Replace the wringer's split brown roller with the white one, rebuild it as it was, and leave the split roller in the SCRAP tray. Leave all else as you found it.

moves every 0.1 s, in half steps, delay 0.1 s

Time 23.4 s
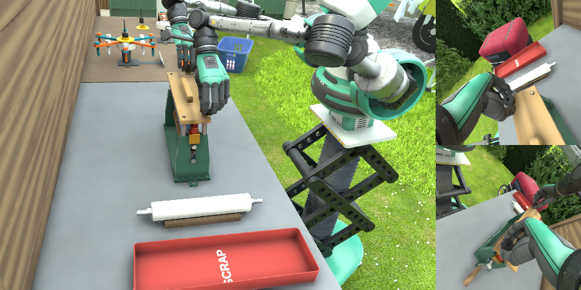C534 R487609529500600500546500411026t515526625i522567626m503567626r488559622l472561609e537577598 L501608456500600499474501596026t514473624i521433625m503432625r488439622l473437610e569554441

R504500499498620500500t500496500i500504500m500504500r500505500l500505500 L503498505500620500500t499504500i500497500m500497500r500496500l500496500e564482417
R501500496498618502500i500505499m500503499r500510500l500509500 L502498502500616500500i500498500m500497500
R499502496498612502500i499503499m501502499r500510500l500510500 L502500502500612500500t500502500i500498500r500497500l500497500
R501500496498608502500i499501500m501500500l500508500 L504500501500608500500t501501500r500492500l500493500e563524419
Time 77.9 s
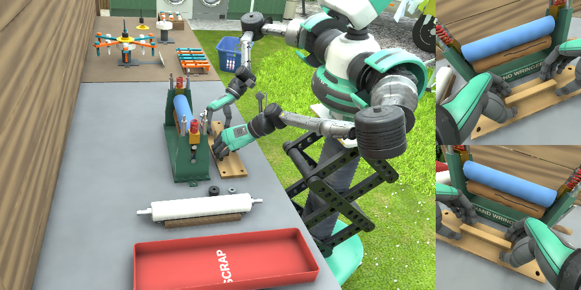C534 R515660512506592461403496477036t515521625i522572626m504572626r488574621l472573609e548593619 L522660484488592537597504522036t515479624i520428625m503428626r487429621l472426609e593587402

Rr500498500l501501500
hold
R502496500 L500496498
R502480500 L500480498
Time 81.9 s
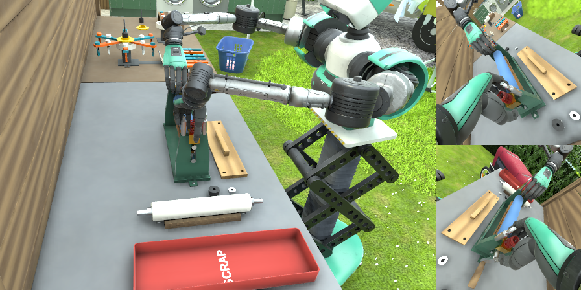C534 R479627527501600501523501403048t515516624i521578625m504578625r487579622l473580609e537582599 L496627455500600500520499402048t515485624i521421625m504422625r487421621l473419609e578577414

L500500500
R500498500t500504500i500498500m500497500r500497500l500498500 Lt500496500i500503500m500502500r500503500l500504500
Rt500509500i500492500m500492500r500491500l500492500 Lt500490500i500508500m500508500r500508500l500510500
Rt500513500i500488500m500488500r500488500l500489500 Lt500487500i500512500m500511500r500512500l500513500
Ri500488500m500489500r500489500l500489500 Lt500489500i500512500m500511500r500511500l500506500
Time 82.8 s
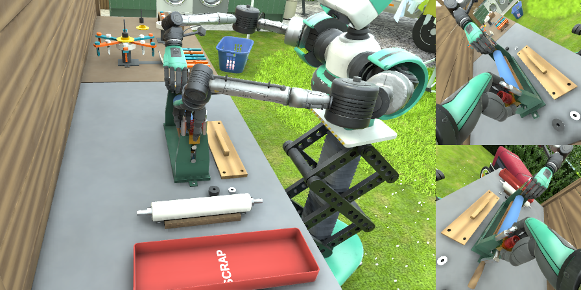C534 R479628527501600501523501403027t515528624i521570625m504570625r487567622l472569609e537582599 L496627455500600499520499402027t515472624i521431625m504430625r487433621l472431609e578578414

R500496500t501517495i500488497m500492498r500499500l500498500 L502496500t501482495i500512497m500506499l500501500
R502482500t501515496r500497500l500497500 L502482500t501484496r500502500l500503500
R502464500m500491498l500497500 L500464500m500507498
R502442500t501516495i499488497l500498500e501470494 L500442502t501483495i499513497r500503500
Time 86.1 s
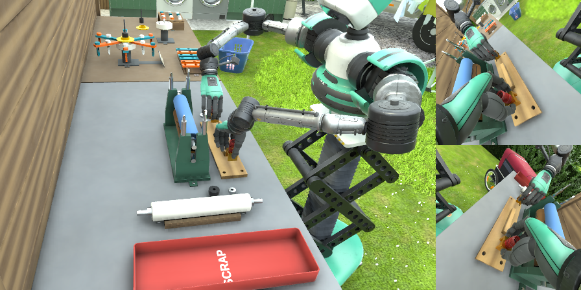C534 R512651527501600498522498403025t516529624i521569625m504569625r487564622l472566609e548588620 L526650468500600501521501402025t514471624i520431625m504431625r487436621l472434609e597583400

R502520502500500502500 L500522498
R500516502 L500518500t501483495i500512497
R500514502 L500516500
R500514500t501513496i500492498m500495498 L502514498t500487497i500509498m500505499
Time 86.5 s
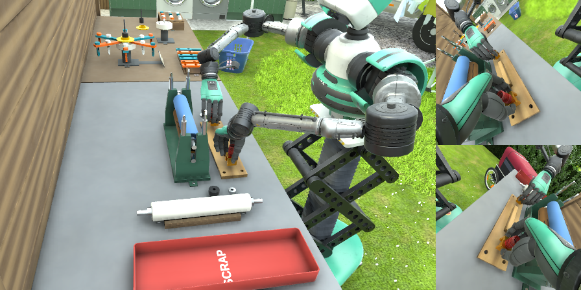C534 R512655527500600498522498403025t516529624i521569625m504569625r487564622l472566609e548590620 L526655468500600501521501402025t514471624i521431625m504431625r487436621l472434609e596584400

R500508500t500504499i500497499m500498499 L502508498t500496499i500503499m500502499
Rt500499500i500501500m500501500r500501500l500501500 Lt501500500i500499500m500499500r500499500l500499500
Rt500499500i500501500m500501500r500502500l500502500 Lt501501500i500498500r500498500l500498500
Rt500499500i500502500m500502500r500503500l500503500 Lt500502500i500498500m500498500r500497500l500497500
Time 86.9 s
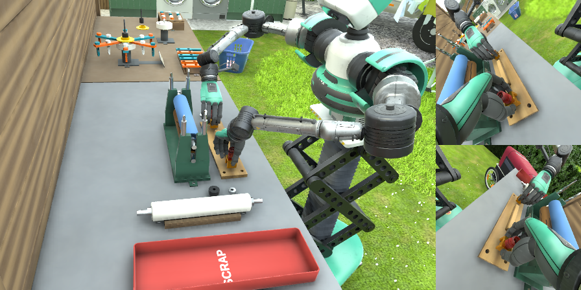C534 R512657527500600498523498403028t515527624i521570625m504570625r487565622l472566609e548591620 L526657468500600501521501402027t514472624i521430625m504430625r487436621l472433609e596585400

Rt500498500i500502500m500503500r500503500l500503500 Lt500502500i500498500m500497500r500497500l500497500
Rt500493500i500506500m500505500r500507500l500507500 Lt500507500i500495500m500494500r500493500l500493500
Rt500490500i500508500m500507500r500512500l500512500 Lt501510500i500493500m500492500r500488500l500489500
Rt500491500i500506500 Lt501509500m500495500r500489500
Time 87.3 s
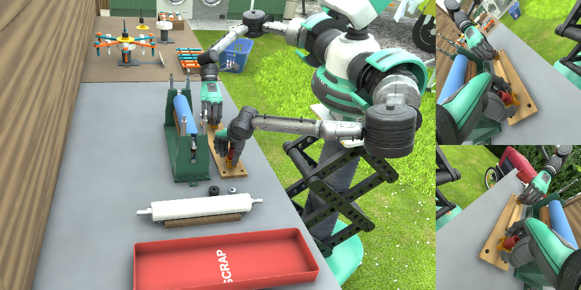C534 R512657527500600498522498403036t515523624i521574625m504574625r487570622l472572609e548591620 L526657468500600501521501402036t514477624i521426625m504425625r487431621l472428609e596585400

Ll500494500
Lt500503500
Rt500498501
R500496500t500497501i500502500m500502500r500502500l500502500 L500498500t500503500i500498500m500499500r501498500l500498500
R500480500t500492500i500507500m500507500r500508500l500508500 L500484502t500508500i500493500m500493500r501492500l500492500
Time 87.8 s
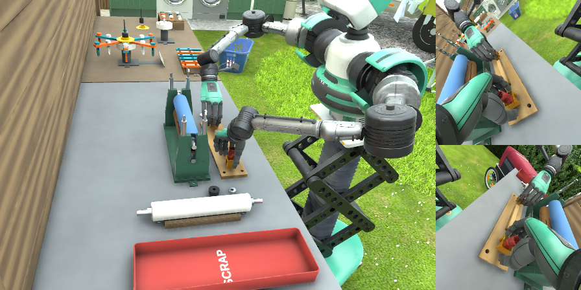C534 R512657527500600498522498403048t515516624i521579625m504579625r487579622l472580609e548591620 L526657468500600501521501402048t515484624i521422625m504421625r487421621l472420609e596585400

R500458500t500489500i500510500m500510500r500511500l500510499 L500468502t500511500i500489500m500489500r500489500l501490500
R500428498t500491500 L500446500r500491500
R503408495502506500500m500505500l500504499e505464505 L500430498502498500500e513474497
R502400482502528500500e507456506 L500420490502488500500l500499500
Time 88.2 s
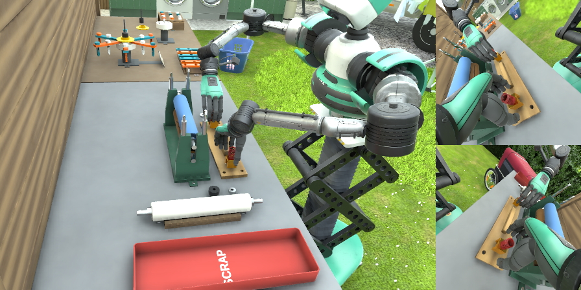C534 R511649527500600498522498403067t515506625i521587625m504587626r487589622l472590609e549588620 L526651468500600501521501402067t515494624i521412626m503412625r487411621l473410609e597584400

R500404471500550500500e509450504 L500422480500476500500
R497410463500564498500 L501428465498462498500
R494412458500568498500 L499430455500450498500
R487424453500570498500 L498436449500444498500
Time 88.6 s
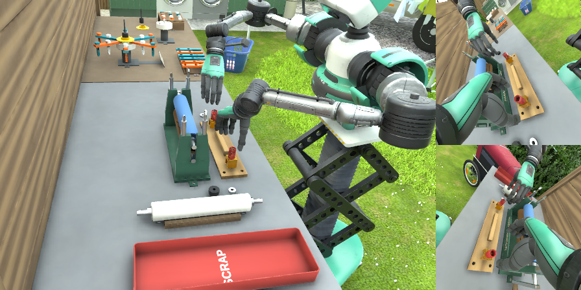C534 R511629522499600499492499400070t515504625i521589625m504589625r487590622l472592608e550578621 L526635464500600501536501407070t515496624i521411625m503410625r488410621l472409609e604577398

R475434450498570500500 L496436448500442500500
R466452448498570500500e480442447 L498436451498442500500
R457468448500572498500e477442434 L498436451498444500500
R447484448500572498500e473450421 L498436451498444498500
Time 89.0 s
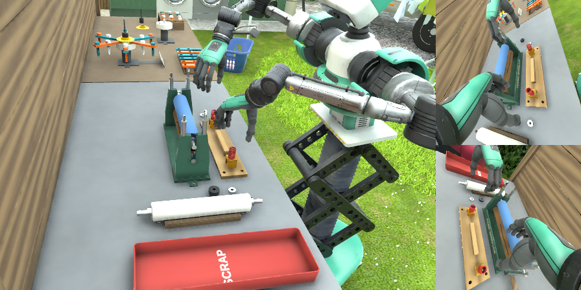C534 R507615512499600500446499416070t515504625i521589625m504589625r487590622l472592608e548567614 L525622453500600501571501429070t515496624i521411625m504410625r488410621l472409609e615576395

R439496447500570500500e470460406 L496436450500444498500
R433506446500568500500 L495440454500446500500
R433512446500564500500 L498446459498452500500
R445514458500552500500 L500460469498464498500
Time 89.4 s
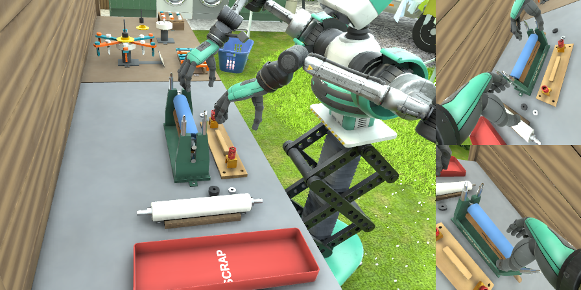C534 R495613501500600500412500452070t515504625i521589625m504589625r487590622l472592608e542559595 L524609443500600501592500462070t515496624i521411625m504410625r488410621l472409609e621574394

R461510472500536500500 L498472479500476500500
R478506485500520500500 L500486490500488500500
L500494498
hold
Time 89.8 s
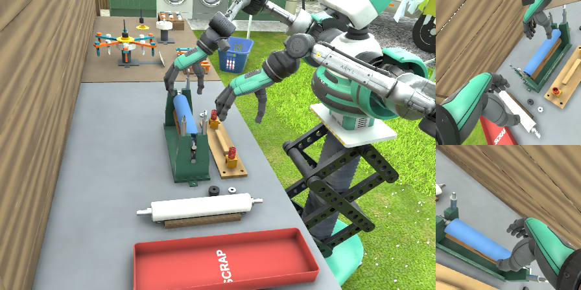C534 R486616494501600500402501478070t515504625i521589625m504589625r487590622l472592608e539559581 L524603438500600500598500481070t515496624i521411625m504410625r488410621l472409609e622573394

hold
hold
R500516500
R502532500e498504498
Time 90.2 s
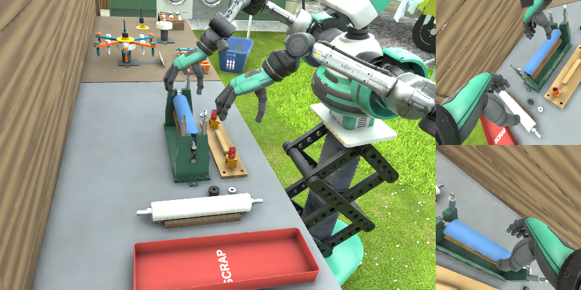C534 R486616494500600500402500479070t515504625i521589625m504589625r487590622l472592608e539559581 L524602438500600500598500481070t515496624i521411625m504410625r488410621l472409609e622573394

R502552500 Le500494502
R502562500
R502560500
R504554501
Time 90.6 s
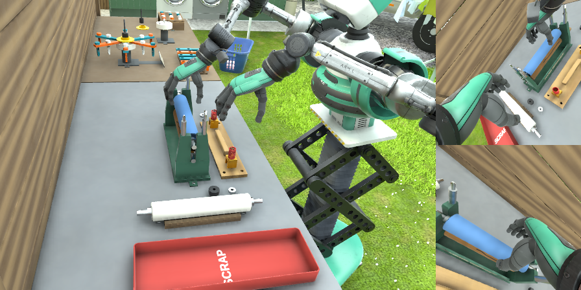C534 R486625494500600500402500478070t515504625i521589625m504589625r487590622l472592608e538561580 L524602438500600500598500481070t515496624i521411625m504410625r488410621l472409609e622572395

R502538498
R500530500
R500526500
R500522500
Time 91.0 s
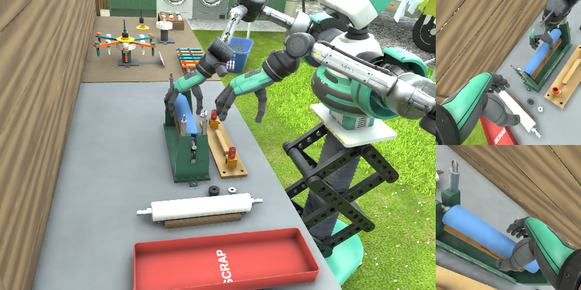C534 R487634494500600500402500478070t515504625i521589625m504589625r487590622l472592608e536565580 L524603438500600500598500481070t515496624i521411625m504410625r488410621l472409609e622572395

R500514500
hold
hold
Rt500502500i500496500m500497500r500498500l501497501
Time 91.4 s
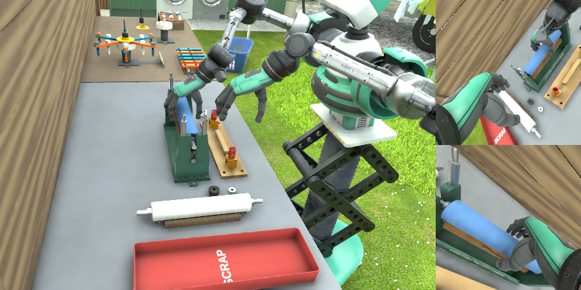C534 R487637494500600500402500478070t515504625i521589625m504589625r487590622l472592608e536566579 L524603438500600500598500481070t515496624i521411625m504410625r488410621l472409609e622573395

Rt500508500i500491500m500492500r500492500l501492501
Rt500511500i500487500m500488500r500489500l501488501
Rt500511500i500487500m500488500r500489500l500489500
Rt500510500i500489500m500488500r500488500l499490499
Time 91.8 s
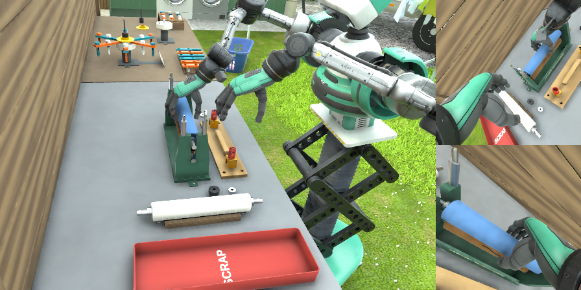C534 R487637494500600500402500478052t515512625i521578625m504580626r487581622l473582610e536566579 L524603438500600500598500481070t515496624i521411625m504410625r488410621l472409609e622573395

Rt500510500i499500500m500494500r500495500l500492500
Rt500499500i500499500m500499500r500494499l500496500
Rt501516497i499491498m500496498r500497499l500497500
Rt503533489i500480495m500490496r501495499
Rt505545482i499474492m500487495r501493499
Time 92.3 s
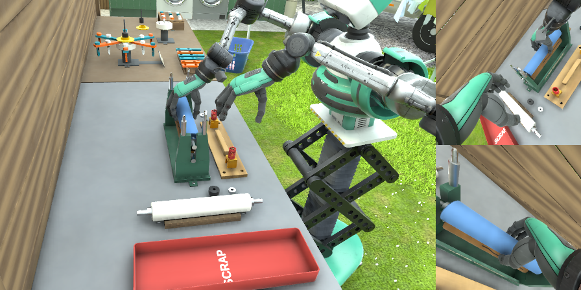C534 R487637494500600500402500478043t515517625i521575625m504575626r487575622l473573609e536566579 L524603438500600500598500481070t515496624i521411625m504410625r488410621l472409609e622573395

R502494500l500497500
R502476500500500500500t504545482i499472492m500484496
R502454500r500493498
R502424500t504543483i499473492e513466507
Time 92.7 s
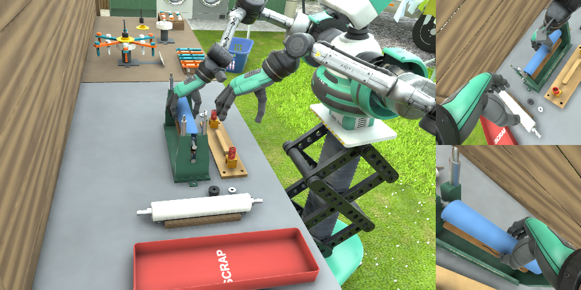C534 R487637494501600501403501478040t516519624i521574625m504574625r487575622l472572609e536566580 L524603438500600500598500481070t515496624i521411625m504410625r488410621l472409609e622573395

R502406500t503539486i499477494m501487496l501497500e516460503
R502394498t502533490i499480495m501489497r501495499e516462503
R502394498t500528492i500483496m501491497r501497500e516466503
R502398500t498524494i500485497m501492498l500499500e516466501
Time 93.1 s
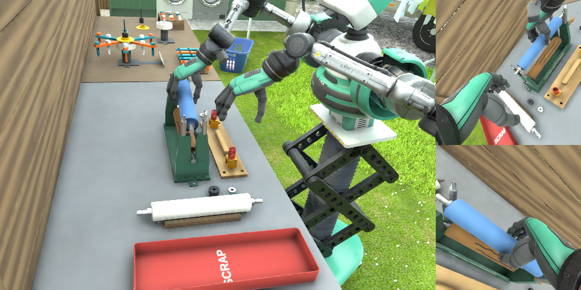C534 R487621494501600500402501478040t517518625i520574626m504573626r487573621l473570609e539560581 L524603438500600500598500481070t515496624i521411625m504410625r488410621l472409609e622573395

R497408504t498522495i500486497m500493498r500498500e515472499
R468428518t498521495e507486504
R437454538t498522495m500493498e499502506
R418470553t499527493i500484496m501492497r500497499e494514509
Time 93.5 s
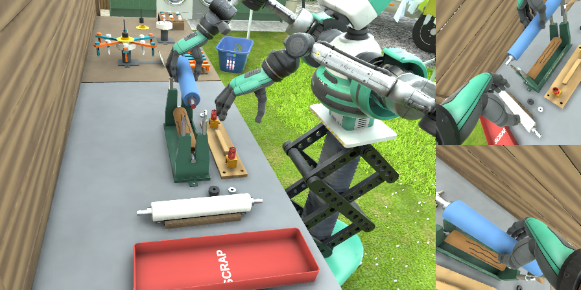C534 R484603495500600500402500478041t516517625i521573626m504573626r487573622l473570609e541554581 L524603438500600500598500481070t515496624i521411625m504410625r488410621l472409609e622573395

R417474559t499533490i500481495m501490497r500496499e494516509 L499500504
R425478566t500536488i500480494m501489496e496516518 L492498517500496500500
R436480575t500538487i500479494e501512527 L483496533500494500500
R450488584e505508538 L472498558500490500500
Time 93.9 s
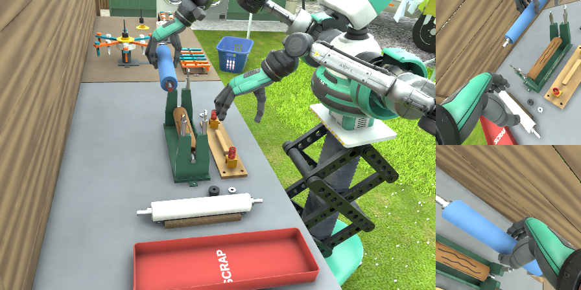C534 R467598506501600501402501478040t516517624i521573626m504573626r487573622l473570609e540558583 L523603439500600500598500482070t515496624i521411625m504410625r488410621l472409609e621572395

R461494592t500537488e505510546 L461498574500486500500
R466500597t500535489i499480495e508514553 L454498587498484500500
R470502598t499533490i499482495m500490497e510516553 L451498590498484500500
R472502596t499530492i499483496m500491498e510516549 L449500592500484502500
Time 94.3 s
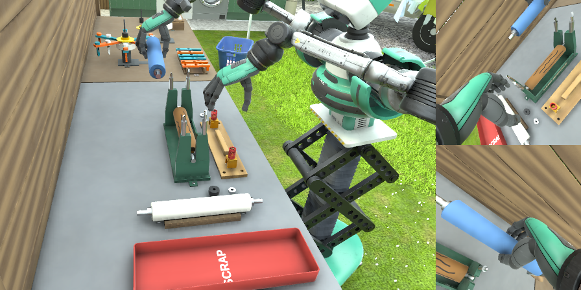C534 R458598525501600500402501478040t516517625i522573626m504573625r487573622l473571609e540560592 L515602453501600500600499490070t515496624i521411625m504410625r488410621l472409609e608563400

R475500595t498528492i499484496r501497499e513512546 L449504590502484502500
R475500591t498527493m500492497e511512537 L450514586502482502500
R479498583t498526493i500485496m500492497e510514533 L448524583500482502500
R483498566t498526494r500498500e506512522 L448538577500482500500
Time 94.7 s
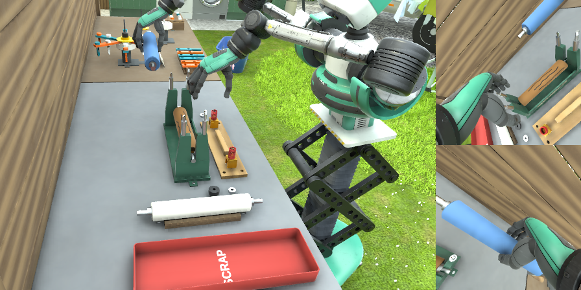C534 R451600544501600500402501478041t515517624i521573626m504573626r488573622l473571609e542563601 L504604472501600500600499503070t515496624i521411625m504410625r488410621l472409609e591555413

R489496545t499528493e505504513 L447546571500484500500
R496494520t500532491i499483496m500491497r500497500 L449554559500484502500
Rt501534490r500496499 L458558549500484502500
R502492498t501536489i499482495m501490497 L469546534500488502500e461512551
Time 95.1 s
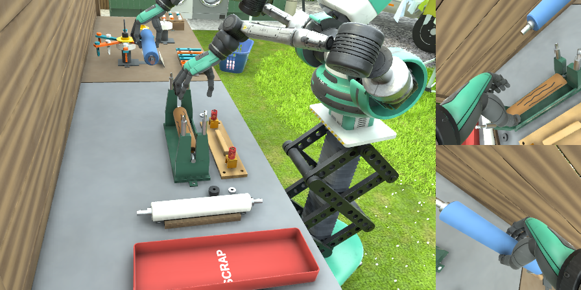C534 R448601555501600500402501478041t515517624i522572625m504573625r487574622l473571609e543565605 L493613487502600499599499515070t515496624i521411625m504410625r488410621l472409609e576554428

Ri499481495m501490497 L479532522500492502500
L490516510
R504492499
Rt501534490
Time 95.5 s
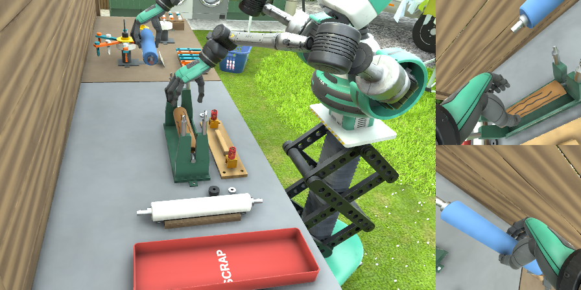C534 R448601555501600500402501478041t515517624i521572625m504573625r487573622l473571609e543565605 L487621492501600499598499521070t515496624i521411625m504410625r488410621l472409609e570557436

hold
Rt501533490i500482495 L502498500
hold
Rt501532491i500483495m500491497
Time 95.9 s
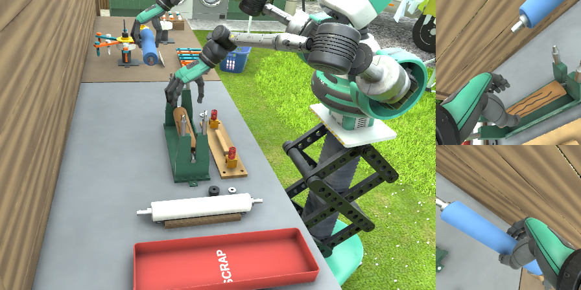C534 R448601555501600501402501478041t515517624i521572625m504573625r487573622l473571609e543565605 L487621492501600499598500521070t515496624i521411625m504410625r488410621l472409609e570557436

hold
R504492499 L504496499
hold
R504492499t501533490 L504496499
hold
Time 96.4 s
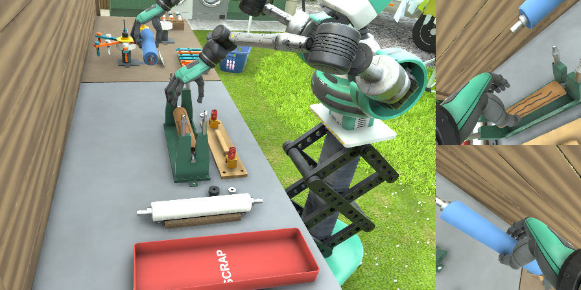C534 R448600555501600501402501478041t515517624i521572625m504573625r487573622l473571609e543565605 L487621492501600499598500521070t515496624i521411625m504410625r488410621l472409609e570557436

hold
hold
L504516501
L504538499502500500500
L502564498
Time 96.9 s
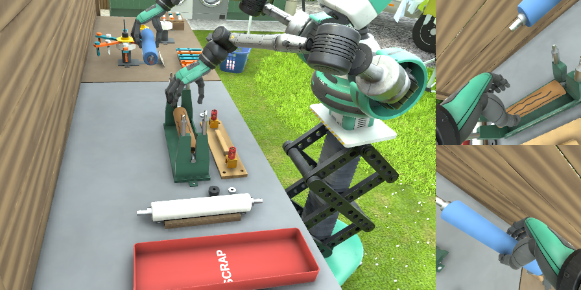C534 R448600555501600501402501478041t515517624i521572625m504573625r487573622l473571609e543565605 L488623492501600499598499521070t515496624i521411625m504410625r488410621l472409609e570557436

L500578498e485530501
L502580498e484528507
L502570498502500500500e486524507
L504554499
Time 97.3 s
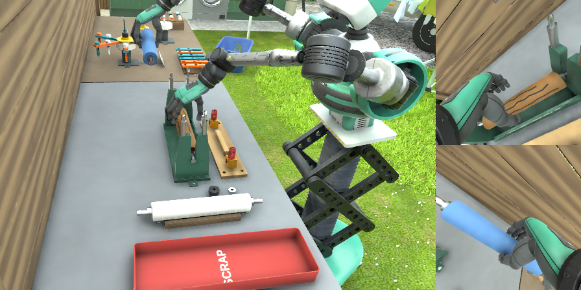C534 R448601555501600501402501478041t515517624i521572625m504573625r487573622l473571609e543565605 L488639492501600500598499521070t515496624i521411625m504410625r488410621l472409609e567563436

L502538498
L504530499
L502526500t500496500i500503500m500503500r500503500l500503501
L502516500t500490500i500508500m500508500r500509500l500508501
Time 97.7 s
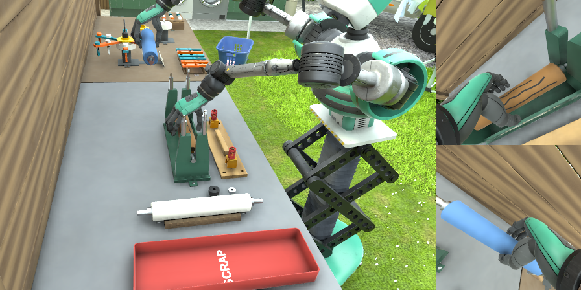C534 R448600555501600501402501478041t515517624i521572625m504573625r487573622l473571609e543565605 L488647492501600501598499521070t515496624i521411625m504410625r488410621l472409609e565567436

Lt500487500i500512500m500512500r500512500l500512500
Lt500488500i500512500m500512500r500512500l500510500
Lt500489500i500512500m500512500r500512500l500509499
Lt500499500i500501500m501500500r500505500l500503500
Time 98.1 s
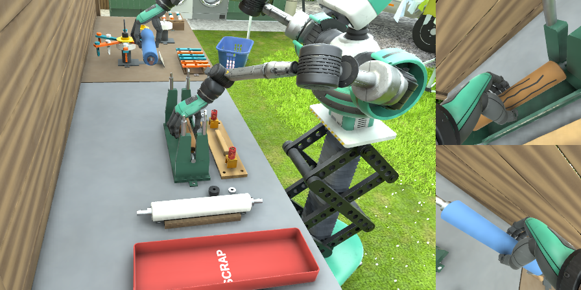C534 R448600555501600501402501478041t515517624i521572625m504573625r487573622l473571609e543565605 L488649492501600501598499521045t515483624i521423626m504422625r488423622l473421609e565568436

Lt501482496i500509498m501503498
Lt503464489i500517496m501507497r500505499
L504494501t505455483i499523494m500511497r500507498
L502480500t505457484
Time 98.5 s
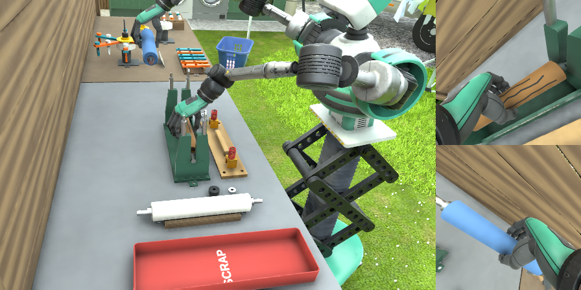C534 R448600555501600501402501478041t515517624i521572625m504573625r487573622l473571609e543565605 L488649492501600501598499521042t515481624i521424625m504423625r487423622l473424609e565568436

L502460500t505455482i499527493m500515497l500505500
L502430500m500516496
L504406499t505455481r501507499e517460495
L504392501t505455482i499526493m500514496e521454496
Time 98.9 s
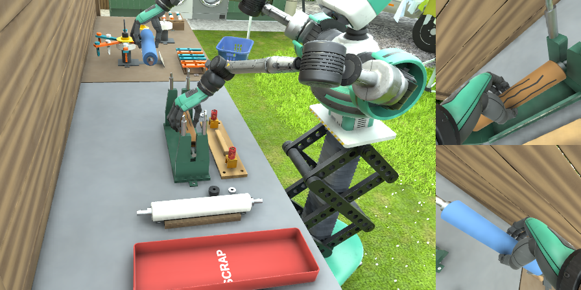C534 R448601555501600501402501478041t515517624i521572625m504573625r487573622l473571609e543565605 L488641492501600501598499521041t515481624i521425625m504424625r487424621l472427609e566566435

L504390501t505457483i499524493m501513496e520454502
L504392501t504460485i500523494
L504392499t504462486i500522494m501512497
L504392499t501463487i500521495m500511497
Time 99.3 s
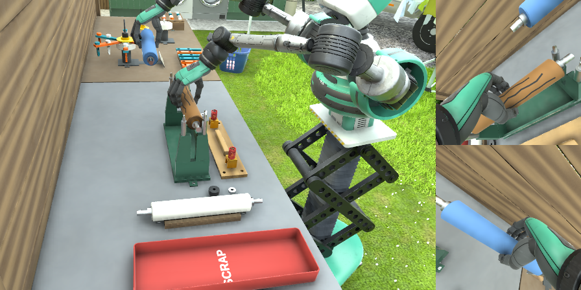C534 R448601555501600501402501478041t515517624i521572625m504573625r487573622l473571609e543565605 L488619492501600501598499521041t517481624i521425625m504425625r488425622l472428609e571557435

L506398493500498500500t501464488r500505499e518468504
L515422458500486500500i500520495m500510497l500502500e527470487
L524446421500474500500t500465488e538476465
L529464396500466500500e542486451
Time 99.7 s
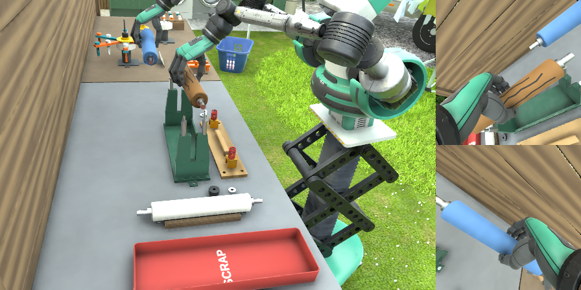C534 R448601555501600500402501478041t515517624i521572625m504573625r487573622l473571609e543565605 L489602487501600501596499527041t517481624i521425626m504425625r487425622l472429609e575551434

L530468394500466500500e542488455
L530478392498466500500e542494455
L530484394498466500500e541498457
L530492394500466500500e541502457
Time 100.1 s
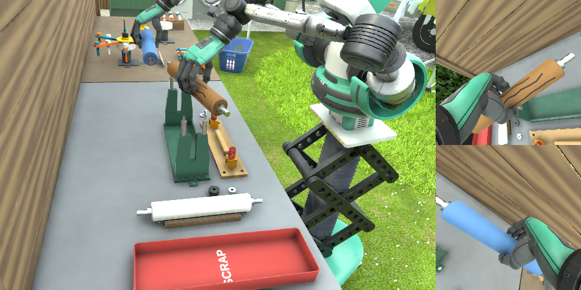C534 R448601554501600501402501478041t515517624i521572625m504573625r487573622l473571609e543565605 L495597465500600501587499549041t517481624i521425626m504425625r487425622l472429609e584548424

L532498394500466500500e539508459
L530498392498466500500e538508463
L532502392498466498500t499465488i499520495l501501500e535510466
L530500394500466500500e535512466
